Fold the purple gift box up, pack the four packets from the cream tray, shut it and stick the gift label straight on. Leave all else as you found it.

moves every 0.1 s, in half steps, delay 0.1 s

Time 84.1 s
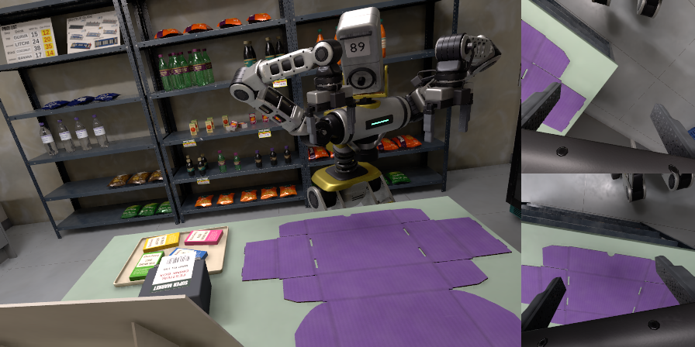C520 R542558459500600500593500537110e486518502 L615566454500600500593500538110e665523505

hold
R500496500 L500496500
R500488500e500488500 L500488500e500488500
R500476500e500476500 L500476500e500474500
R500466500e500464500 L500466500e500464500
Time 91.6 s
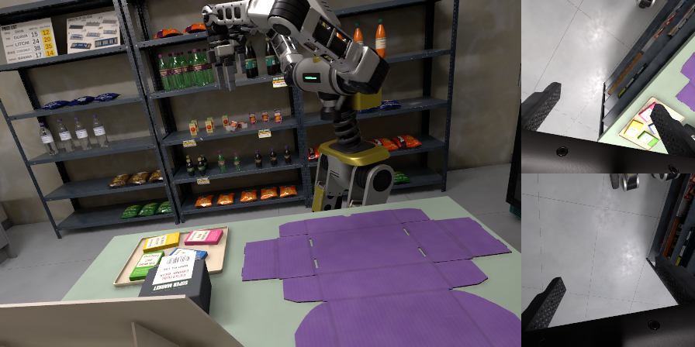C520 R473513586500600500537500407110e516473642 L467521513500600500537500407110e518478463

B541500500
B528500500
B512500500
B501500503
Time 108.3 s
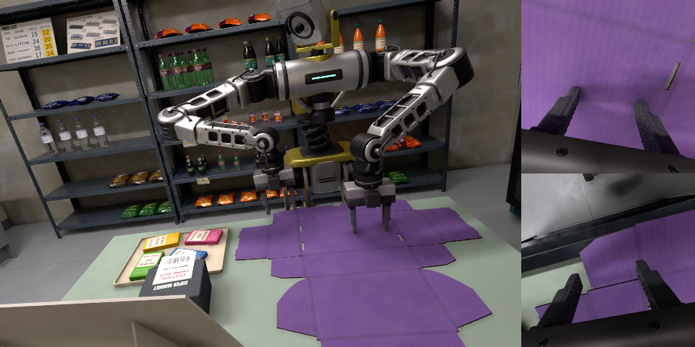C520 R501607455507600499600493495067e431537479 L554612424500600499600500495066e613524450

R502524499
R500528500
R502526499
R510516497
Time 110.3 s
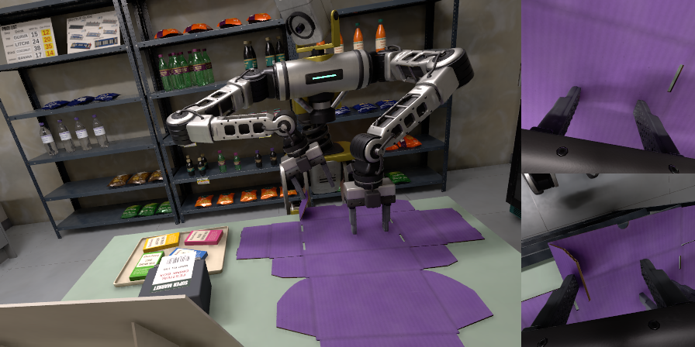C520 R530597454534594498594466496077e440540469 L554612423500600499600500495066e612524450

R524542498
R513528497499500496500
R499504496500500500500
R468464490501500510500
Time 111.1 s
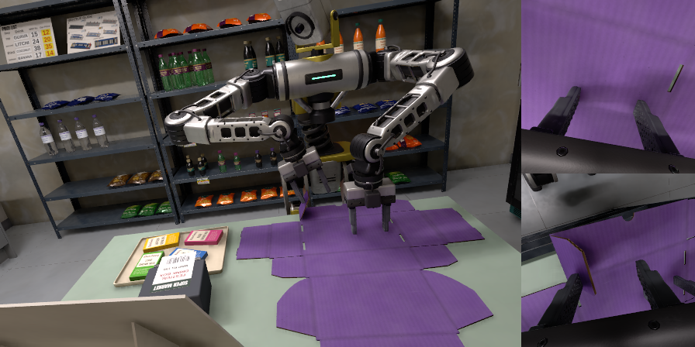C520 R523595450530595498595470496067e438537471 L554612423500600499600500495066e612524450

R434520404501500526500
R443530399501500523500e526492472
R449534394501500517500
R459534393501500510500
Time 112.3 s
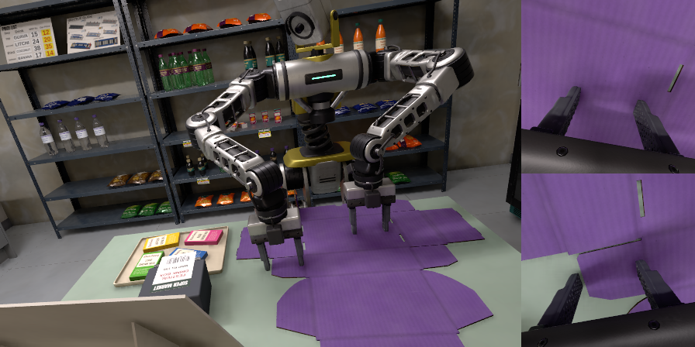C520 R498612399507600500600493495067e456540457 L554612423500600499600500495066e612524450

hold
hold
R512494498500500497500
R514482498500502497500
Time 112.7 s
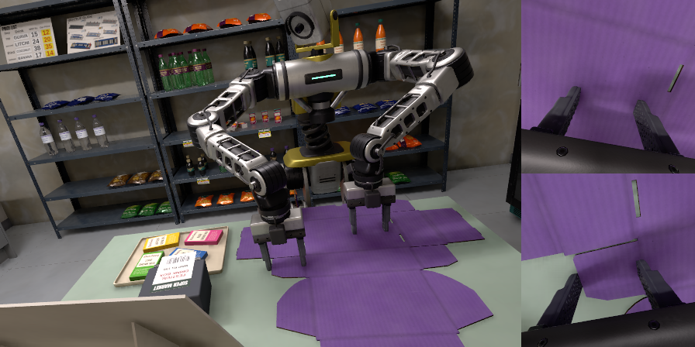C520 R499612399506600500600494495068e457540456 L554612423500600499600500495066e612524450

R517474499
R523472499
R528468499499500490500
R537462497500500484500
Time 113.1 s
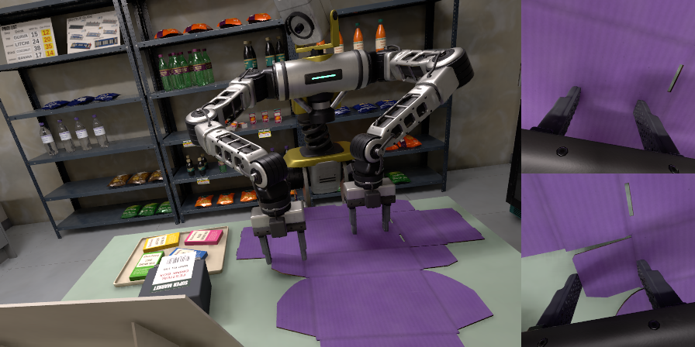C520 R500607399505600499600495493069e457537456 L554612423500600499600500495066e612524450

R548460498500498482500
R561460498499498477500
R577470498499498474500
R587486497501498473500
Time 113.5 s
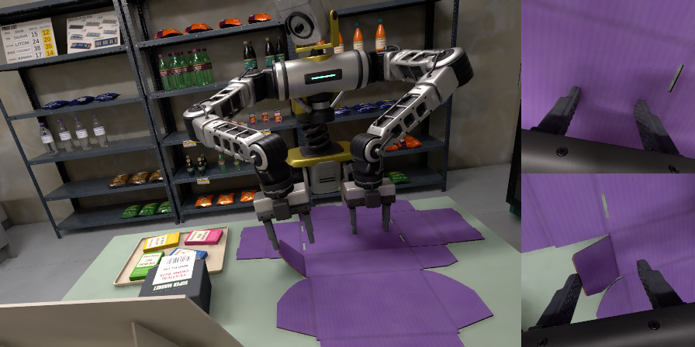C520 R507596398514599498599486493069e456535456 L554612423500600499600500495066e612524450

R588510496499498472500e523516491
R581532497501500473500
R563552497502500475500
R550562497501500476500
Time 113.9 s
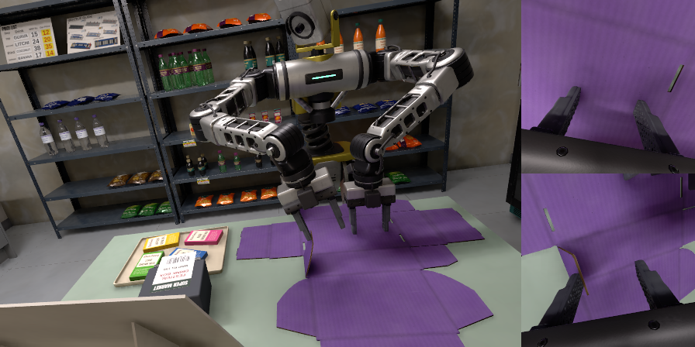C520 R525593397531595497595468495066e462536453 L554612423500600499600500495066e612524450

R540548495
R526544496499500493500
R513528497
R499506498500500500500
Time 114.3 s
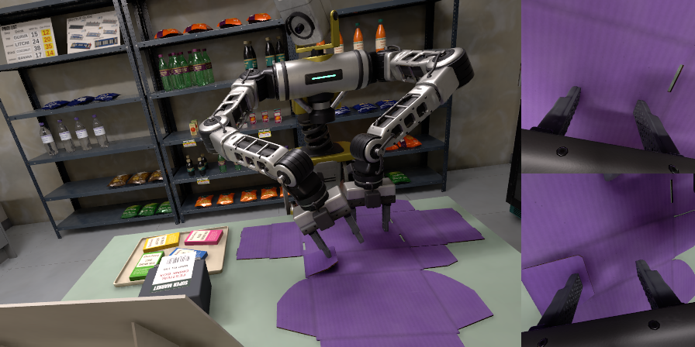C520 R533604397542591497591458495067e466544454 L554612423500600499600500495066e612524450

R473470502501500507500
R442442509501500517500
R423442526502500524500
R414462544504500526500e437456522
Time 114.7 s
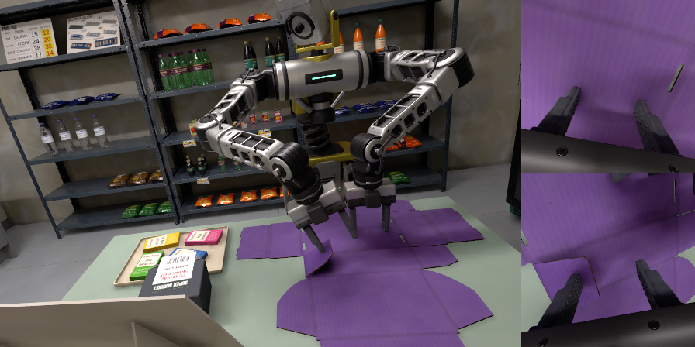C520 R529600398538592497592462495067e461540455 L554612423500600499600500495066e612524450

R409488551502500524500e434466530
R406508553503500521500
R405520552503500519500
R405524549503500519500
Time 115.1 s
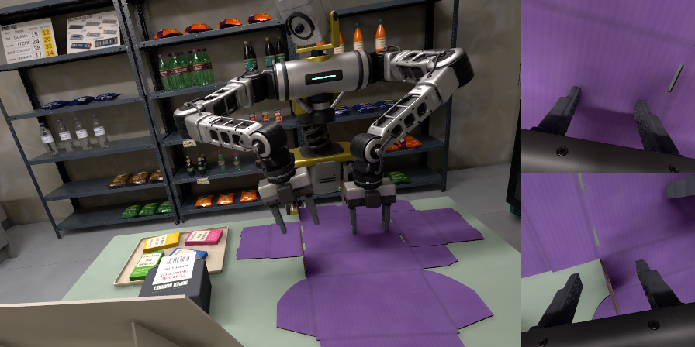C520 R508594410519598498598481494067e447533461 L554612423500600499600500495066e612524450

R410534548503500516500
R413542545503500510500
R417552541
R428558535
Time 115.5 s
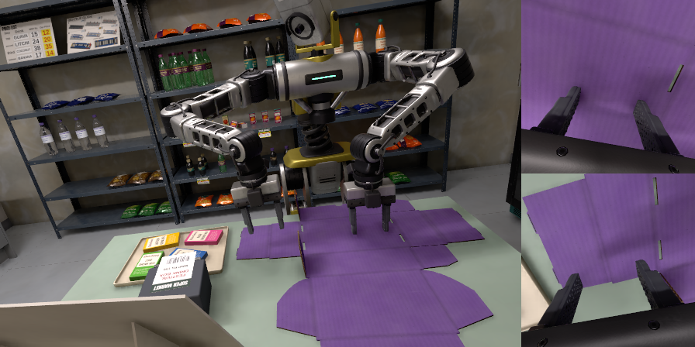C520 R488600421508600499600492494067e435533473 L554612423500600499600500495066e612524450

R457554521500500500500
R488544505e500506503
R510526497
R520510493
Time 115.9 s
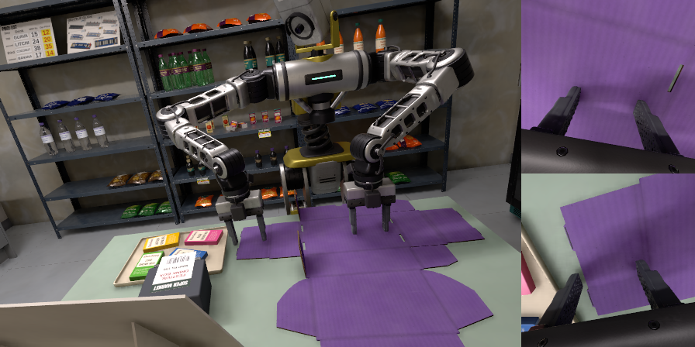C520 R478611426507600500600493494067e430535480 L554612423500600499600500495066e612524450

R520506496
R516506497
R513506497
hold
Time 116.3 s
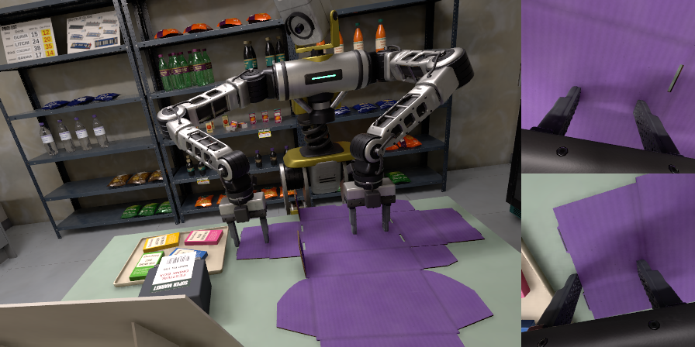C520 R479612426505600499600495493069e431536478 L554612423500600499600500495066e612524450

R513504497
R513496497
R515486496
R517472496500498487500
R522460495499498477500
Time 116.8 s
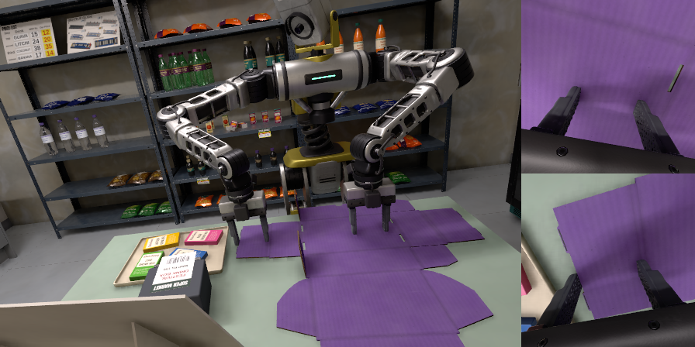C520 R479610426506600500600494493069e431535478 L554612423500600499600500495066e613524450

R529450494498500467500
R536442493497500463500
R547442494498498460500
R557450493498498460500
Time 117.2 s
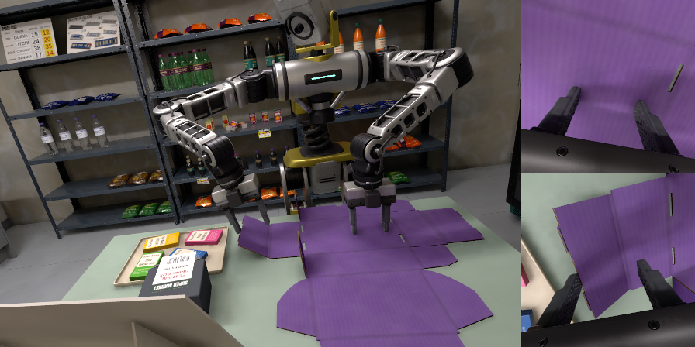C520 R482598426526597498596474493069e427532483 L554612423500600499600500495066e613524450

R563464494498498473500
R556480495
R509494495
R453508498
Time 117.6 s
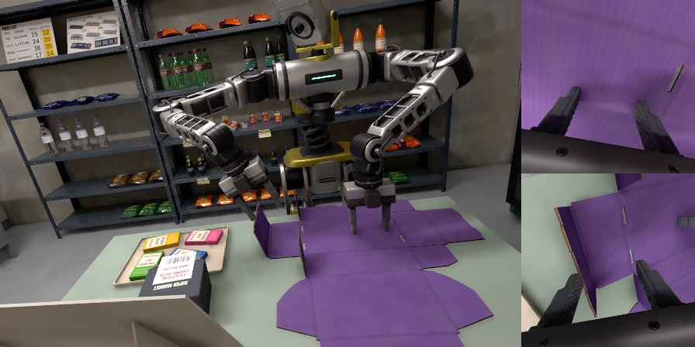C520 R492590425539592497592461495067e427532484 L554612423500600499600500495066e612524450

R426534500499500490500
R428562501500500487500
R453572500500500484500e493510519
R480562498500500487500
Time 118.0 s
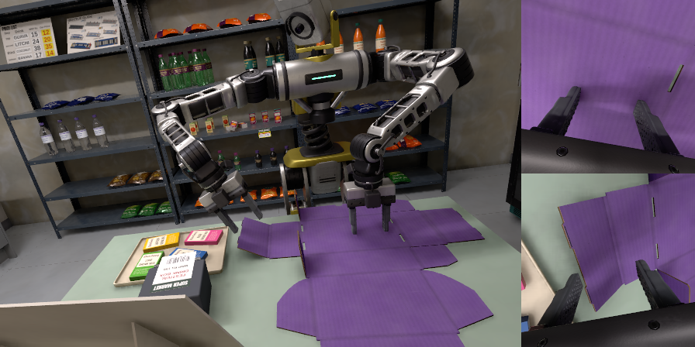C520 R477599426545589497589454494067e424533490 L554612423500600499600500495066e612524450

R495536497499500493500
hold
R500502497
hold
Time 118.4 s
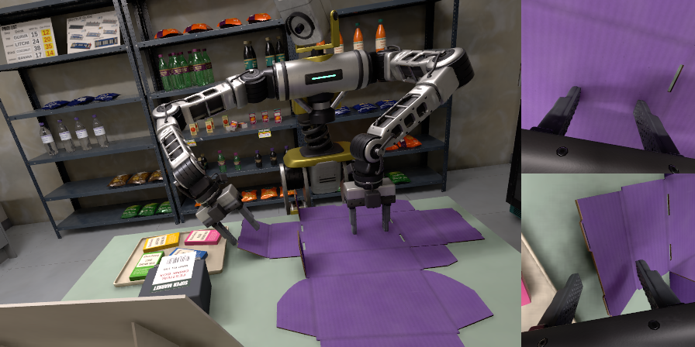C520 R476606426550586497586450495067e424535491 L554612423500600499600500495066e612524450

R503502497
R520500496
R539496493
R550486494
R556480495
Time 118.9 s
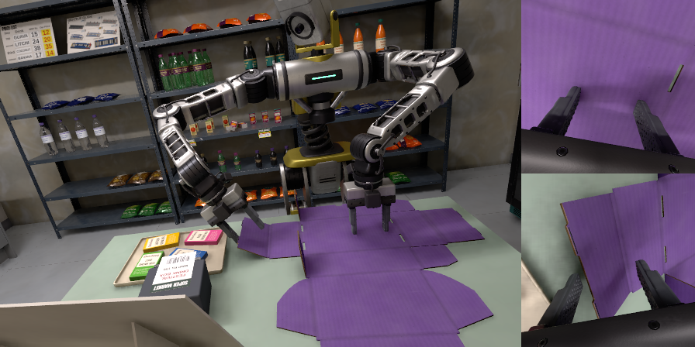C520 R480605426550587497586450495067e424535490 L554612423500600499600500495066e612524450

R560486494
R559492495
R546478495501500504500
R536460496502500509500
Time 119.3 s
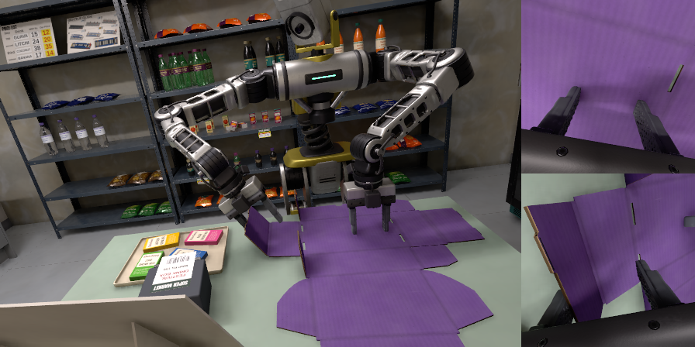C520 R493601425550587497587450495067e427536485 L554612423500600499600500495066e612524450

R545450494502500514500
R560450494501498523500
R574458492502498530500e553476426
R583470493502500533500e572476415
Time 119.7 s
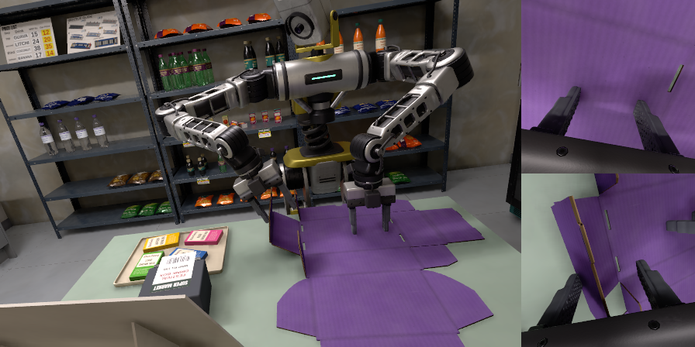C520 R502591425538592498592462494067e431533477 L554612423500600499600500495066e612524450

R584486491502500527500e582486420
R572496492501500517500e570492440
R512482495500500503500e514490488
R455458499499500493500e456480532
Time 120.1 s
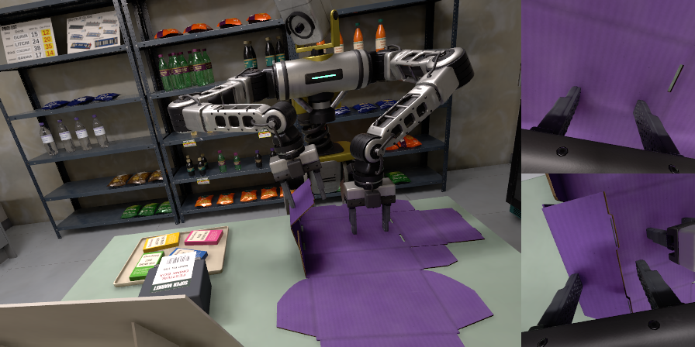C520 R519586424519598499598481494067e447529461 L554612423500600499600500495066e612524450

R450438500500500500500e467470523 Le498510501
R480434498503500516500
R515456496502500527500
R534488497502500530500 L503524503
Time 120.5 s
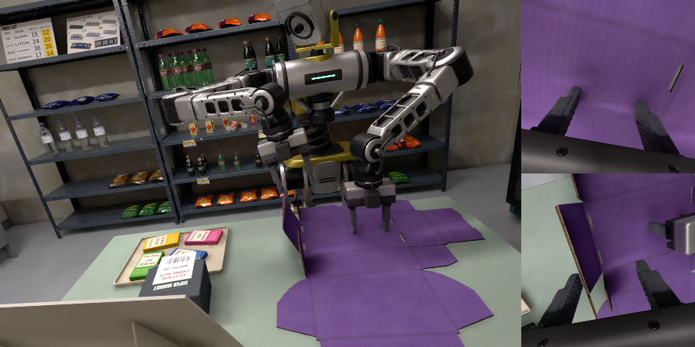C520 R512574424516599499599484494067e443523463 L554612423500600499600500495066e612523450

R552530500503500521500 L504508505
R561566504 L509488508
R549588505500500503500 L520460517
R532596504e529540488 L532440528500500503500
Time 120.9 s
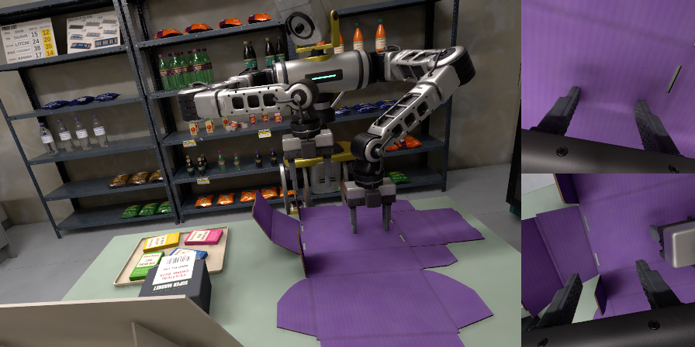C520 R522579424500600500600500494067e457523454 L555611424500600500600500495066e613523450

R518604500e522544495 L548456544
R510602499e516548500 L561482553501500504500
R506584500e510538502 L565496558501500504500
R504560502e510530502 L566496559501500504500e572482536
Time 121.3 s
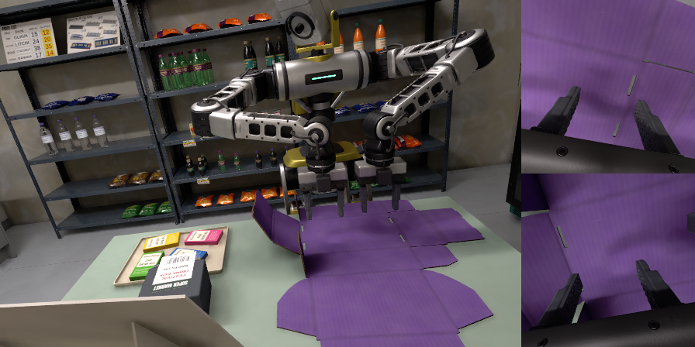C520 R527601425500600500600500494067e462533453 L565602433498600500600502495066e627515454

R502544499e507522502 L566496559501502504500e571484540
R502534499 L564500556501502504500
R500530500 L553514547
R500528500 L538526536501500502500e542520528
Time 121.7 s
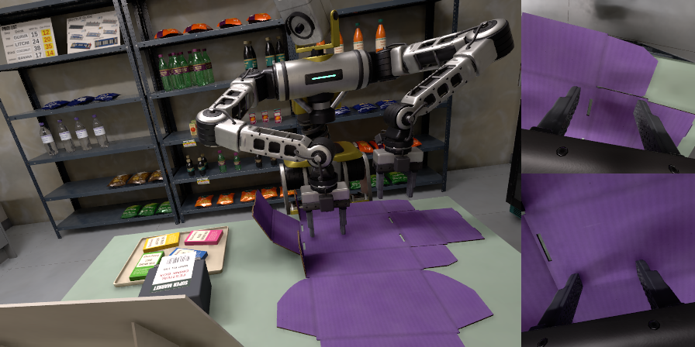C520 R528612425500600500600500494067e464538453 L579601445494600500600506494066e644512463

R498530501 L520528517e523530515
L507526502e510530505
hold
L500506497
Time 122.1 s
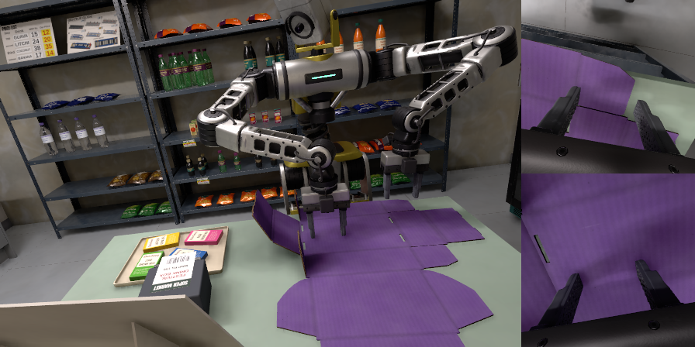C520 R528612425500600499600500494066e464538453 L585606451493600500600507494066e650517467

hold
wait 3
L499502493
hold
hold
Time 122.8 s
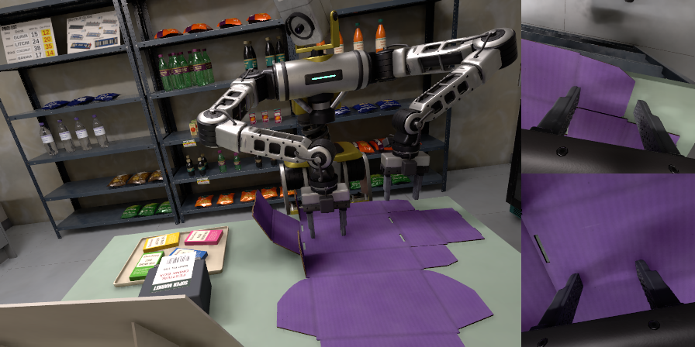C520 R528612425500600499600500494066e464539453 L585607450493600500600507494066e650518466

hold
L500512497
L500524497
L500528497
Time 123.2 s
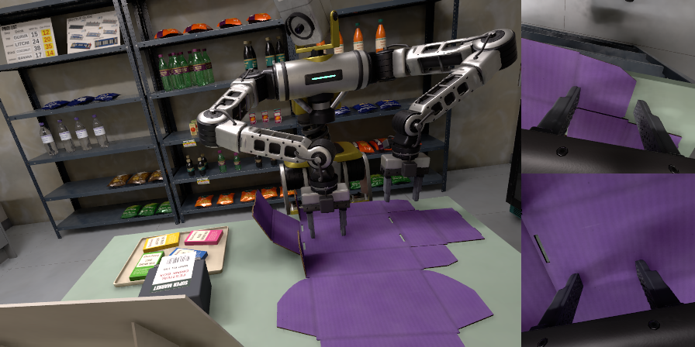C520 R528612425500600499600500494066e464539453 L585608450493600500600507494066e649518466

L500526497
L490516498
L482506500
L480496498
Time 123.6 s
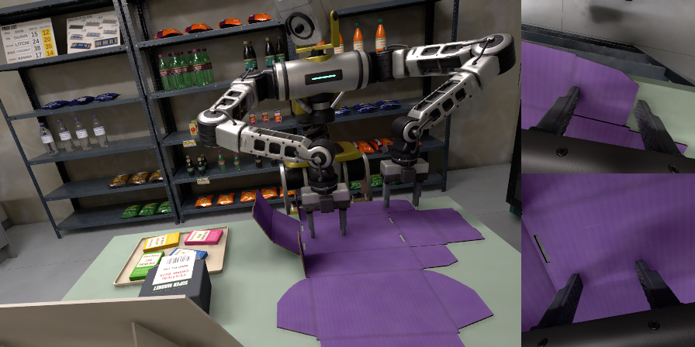C520 R528612425500600499600500494066e464539453 L584612450494600500600505494067e648521465

L487484498
L485474497
L480470498
L473464499501502510500
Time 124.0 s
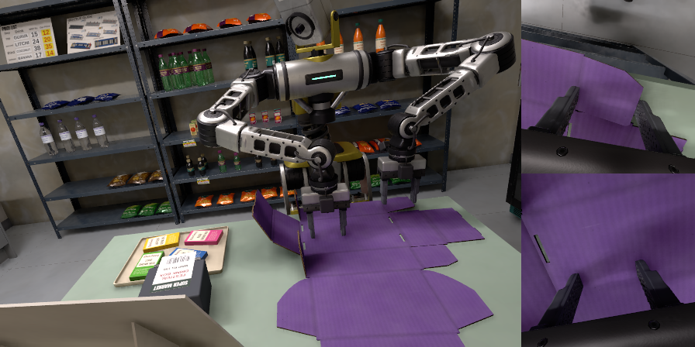C520 R528612425500600499600500494066e464539453 L583608450495600500600505494069e647519464

L465460499501502517500e505482506
R499502498 L509514495499500496500e499504498
hold
hold
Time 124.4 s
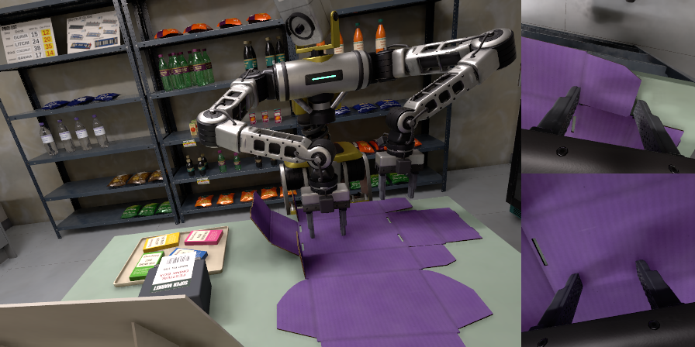C520 R528612424500600500600500494066e464539453 L582607450496600500600504494066e647517464

hold
hold
R500508500 L500508500501498502500
R500516500 L504514502503498503500
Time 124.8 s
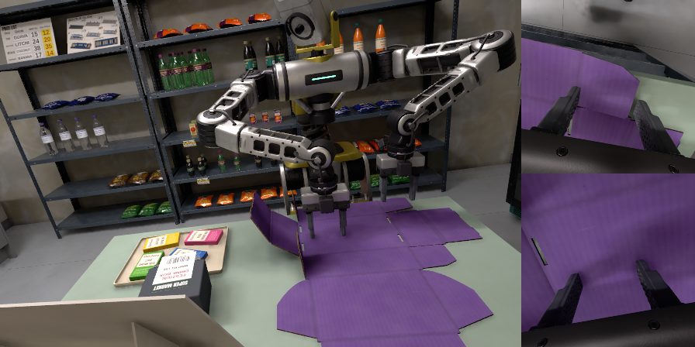C520 R528612424500600500600500494067e464539453 L582607450495600500600505494066e647518464

R500522500 L505518503501498504500
R500526500 L504516502
R500528500 L492508499
L480500498501500502500
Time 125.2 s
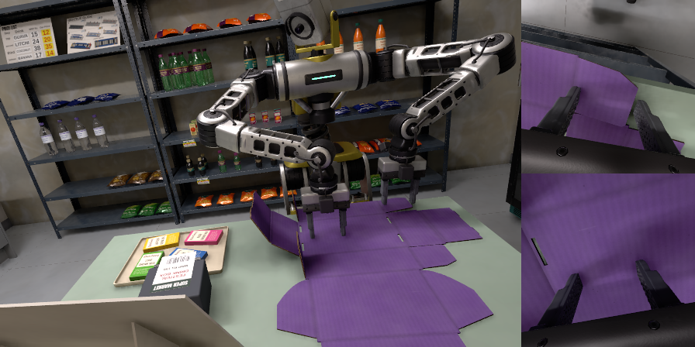C520 R528612424500600499600500494067e464539453 L583610451493600500600507496066e648520465

hold
L489500499
hold
L490500498
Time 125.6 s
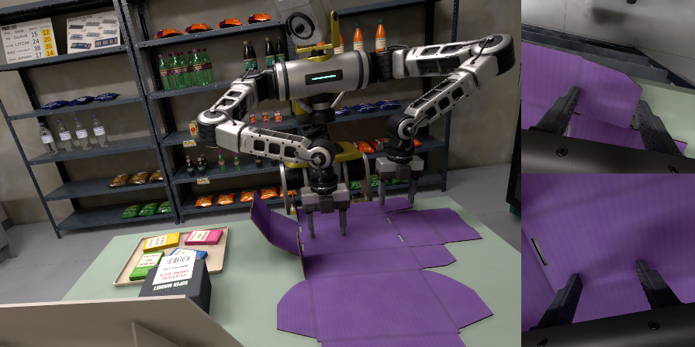C520 R528612424500600500600500494067e464539453 L582610451494600500600506496068e647521464

L490498498
L485488497
L479476497
L472466498501500510500
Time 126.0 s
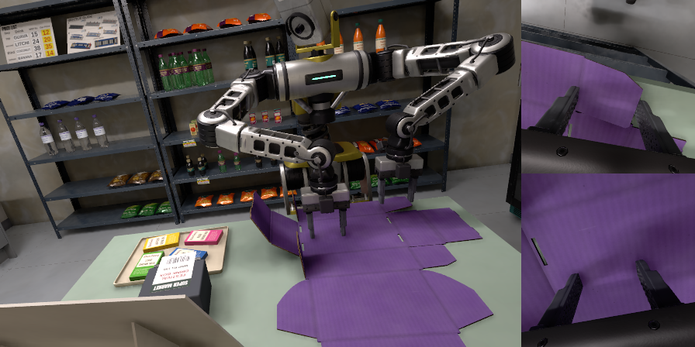C520 R528612424500600500600500494067e464539453 L581608451495600501600505496069e646520464

L463460497500500516507
L452458499501502520500
L441460498499502524500e497488500
L433468499501500526500
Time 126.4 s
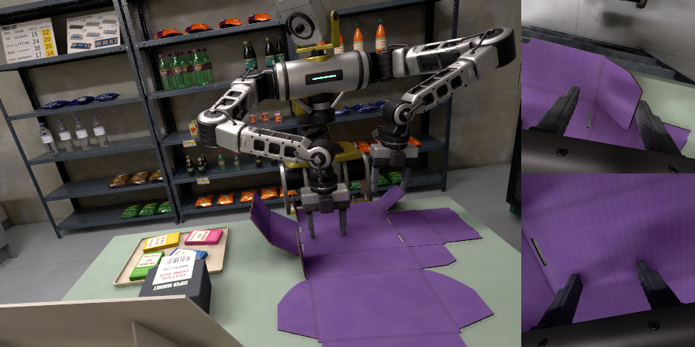C520 R528612424500600499600500494066e464539453 L574599452486599501599514496067e647517465

L431476499502500524500
L429492500502500524500
L429508500501500523500
L439526499501500523500
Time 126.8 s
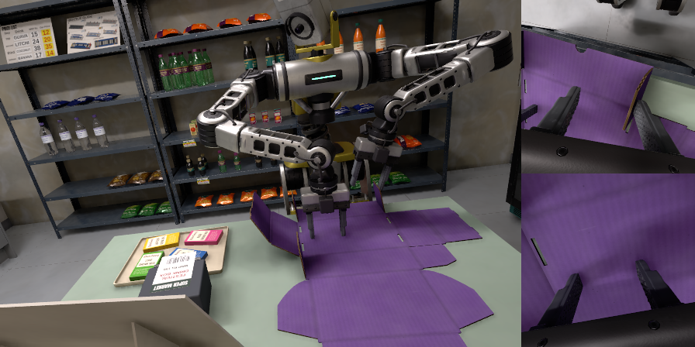C520 R528612424500600499600500494066e464539453 L559595452469595502595531496066e644518462

L449538499501500520500e482538489
L465546499500500513500e484534490
L477544498501500507500e482528491
L490528498e492518496
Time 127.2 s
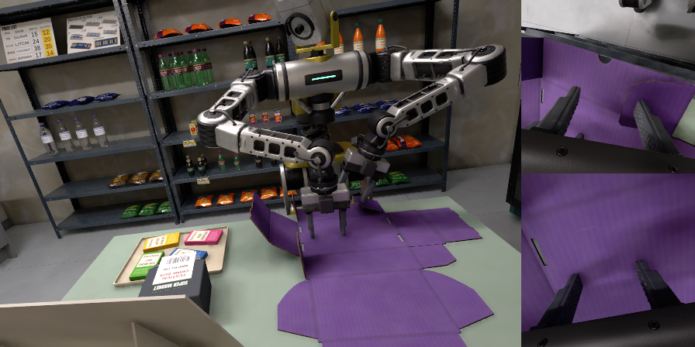C520 R528612424500600499600500494066e464539453 L549603452458591502591542496066e639526459

L502504499500500500500e497502500
L524464498501500492500
L547434500499502483500
L555428506490514479500
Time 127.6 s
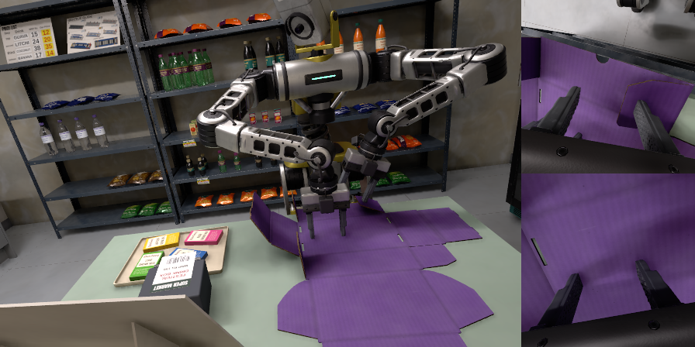C520 R528612424500600499600500494066e464539453 L552599453461592502592539496066e639525459

L550440513482528479500
L532460513472544479500
L515478508466554482500e490460498
L507490505467558483500e478466493
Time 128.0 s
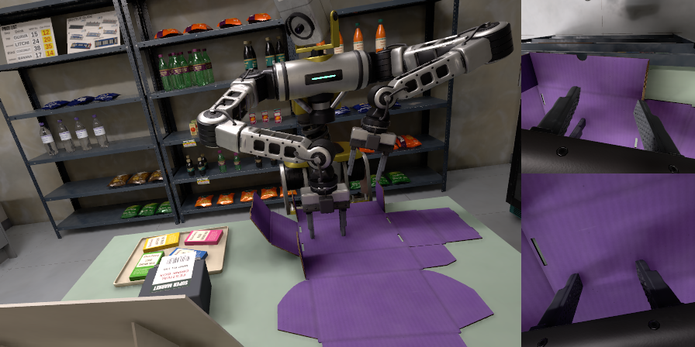C520 R528612424500600499600500494066e464539453 L561588456475597493592521467066e643513462

L503496503469560482500e472472489
L501502502471560478500
L500508500474560475500
L497516500477558473500
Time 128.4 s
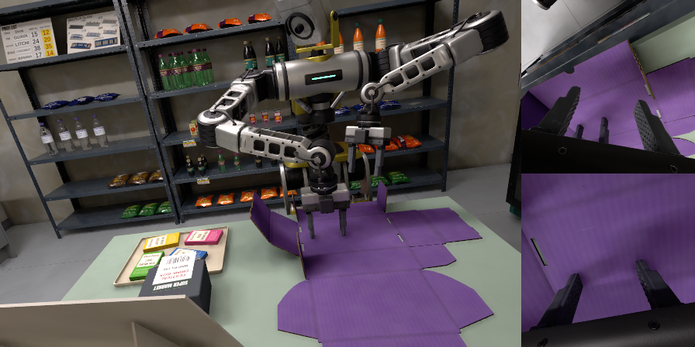C520 R528612424500600499600500494066e464539453 L561587457483596479569496427066e637507460

L496520498477558470500e438482477
L496524495478558468500e429482479
L495528494478556468500
L495540494480552470500
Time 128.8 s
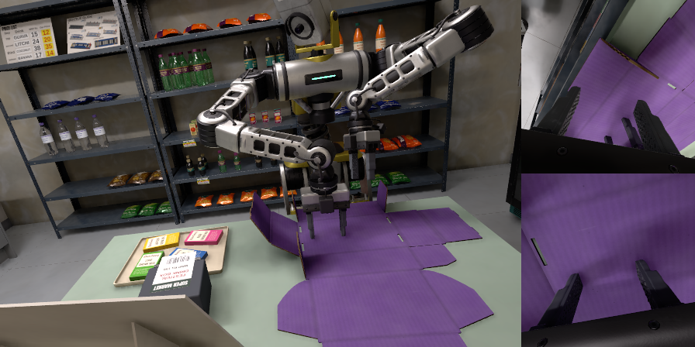C520 R528612424500600499600500494066e464539453 L560592457494594467526470408066e624503455

L496550495482544473500
L497548497490526485500
L499538498
L500522497
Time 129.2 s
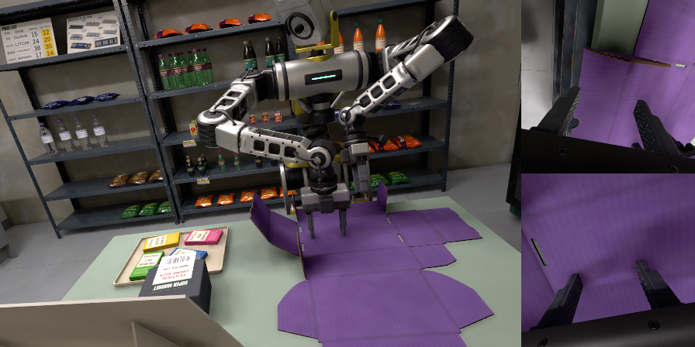C520 R528612424500600499600500494066e464539453 L559601457498591458496458410066e611507451

hold
hold
hold
L500518497
L500534497
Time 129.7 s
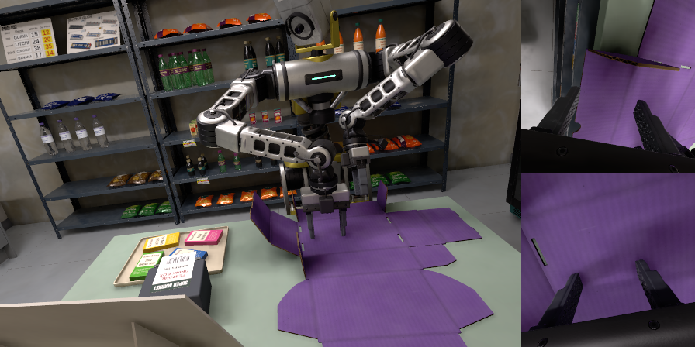C520 R528612424500600499600500494066e464539453 L559603457498591458496458409066e610509451

L500542497502498499500e486526493
L500538494
L498524486
L499506477e518510500
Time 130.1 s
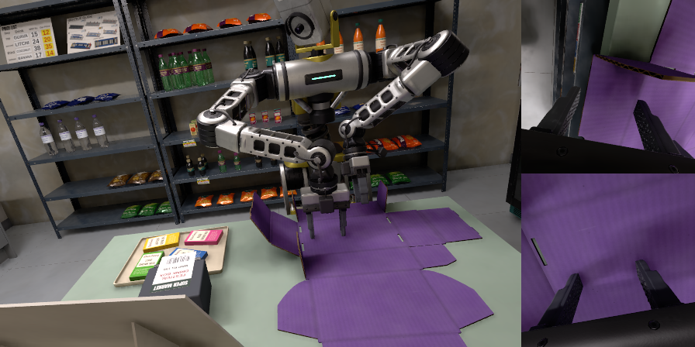C520 R528612424500600499600500494066e464539453 L559610456499591458497458409066e608515450

L500488482e531510503
L501476489
L501470486
L500466482498500501500
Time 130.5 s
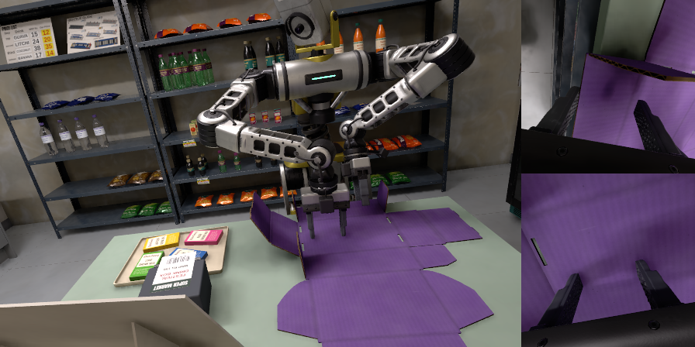C520 R528612424500600499600500494066e464539453 L559609454499591459497459409067e612516450

L499462474501502504500
L498460467502504509500
L498462457503504513500
L496464449504504515500
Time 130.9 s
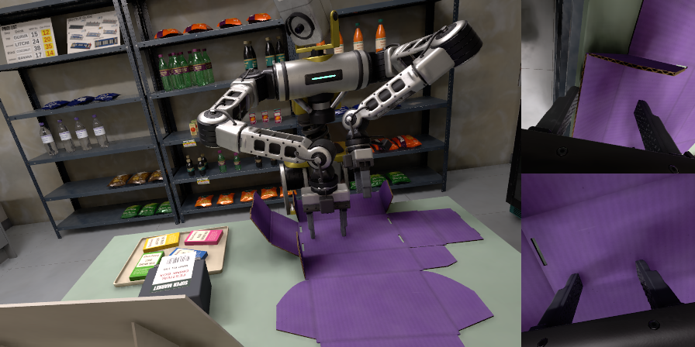C520 R528612424500600499600500493066e464539453 L559601451495592461496461408068e617509452

L496470440504504515500
L498478442504506515500
L499488446503504513500
L500492463502502509500e515492508
